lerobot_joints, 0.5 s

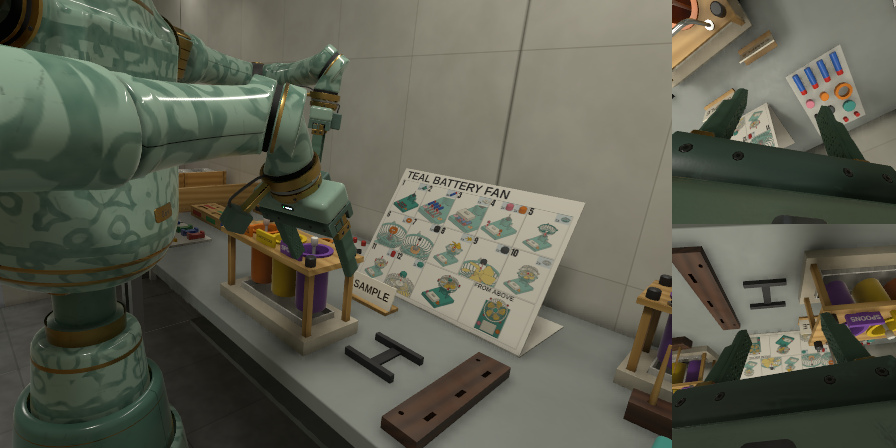R joints 62 52 -74 123 83 -74 33, 422 -125 201, 27 43 -86, -84 54 1, 80. L joints 76 69 -69 121 134 -124 93, 367 325 278, -9 0 -100, 0 100 0, 80. Torso joints 406. Base. Camera 451 -659 395, -2 96 -26, 100 5 7
{"right_j1.pos": 62.2, "right_j2.pos": 52.1, "right_j3.pos": -73.8, "right_j4.pos": 123.2, "right_j5.pos": 83.3, "right_j6.pos": -73.5, "right_j7.pos": 32.7, "right_grip.pos": 73, "left_j1.pos": 76.1, "left_j2.pos": 69.5, "left_j3.pos": -69.2, "left_j4.pos": 120.5, "left_j5.pos": 133.6, "left_j6.pos": -123.9, "left_j7.pos": 93.5, "left_grip.pos": 73, "t1.pos": 406.1, "forward.pos": 0.0, "left.pos": 0.0, "turn_left.pos": 0.0}

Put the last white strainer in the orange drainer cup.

{"right_j1.pos": 61.4, "right_j2.pos": 52.6, "right_j3.pos": -73.9, "right_j4.pos": 122.9, "right_j5.pos": 81.4, "right_j6.pos": -73.1, "right_j7.pos": 34.0, "right_grip.pos": 73, "left_j1.pos": 76.1, "left_j2.pos": 69.5, "left_j3.pos": -69.2, "left_j4.pos": 120.5, "left_j5.pos": 133.6, "left_j6.pos": -124.0, "left_j7.pos": 93.5, "left_grip.pos": 73, "t1.pos": 406.1, "forward.pos": 0.0, "left.pos": 0.0, "turn_left.pos": 0.0}
